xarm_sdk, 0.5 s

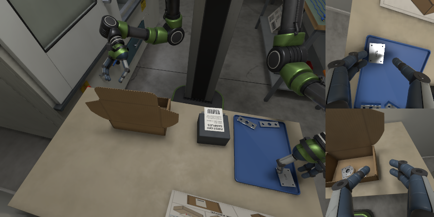R 454 -394 956, 82 0 -57, 0 -100 0, 44, tips 0 -31 145, 12 30 147, -12 30 147. L 669 337 874, 23 3 -97, 17 -99 1, 57, tips 0 38 146, 12 -36 146, -12 -36 147. Base. Camera 916 -29 1472, -55 -18 -82, -25 97 -4
right.set_servo_cartesian([454.1, -394.3, 956.5, 180.0, -55.0, -0.1])
right.set_gripper_position(295)
right.move_thumb(0.0, -31.0, 145.4)
right.move_index(11.5, 29.7, 146.8)
right.move_middle(-11.5, 30.0, 146.5)
left.set_servo_cartesian([669.4, 336.5, 874.0, 179.5, -13.2, 9.8])
left.set_gripper_position(383)
left.move_thumb(0.0, 37.8, 145.8)
left.move_index(11.5, -36.3, 146.5)
left.move_middle(-11.5, -36.0, 146.6)
base.move(0.0, 0.0, 0.0)

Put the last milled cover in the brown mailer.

right.set_servo_cartesian([454.0, -394.8, 956.4, 180.0, -55.0, -0.2])
right.set_gripper_position(298)
right.move_thumb(0.0, -31.0, 144.9)
right.move_index(11.5, 30.1, 146.9)
right.move_middle(-11.5, 30.0, 147.1)
left.set_servo_cartesian([670.1, 344.6, 859.0, 179.9, -10.9, 9.4])
left.set_gripper_position(384)
left.move_thumb(0.0, 37.5, 145.7)
left.move_index(11.5, -36.0, 146.4)
left.move_middle(-11.5, -36.0, 146.7)
base.move(-0.1, -0.2, 0.0)
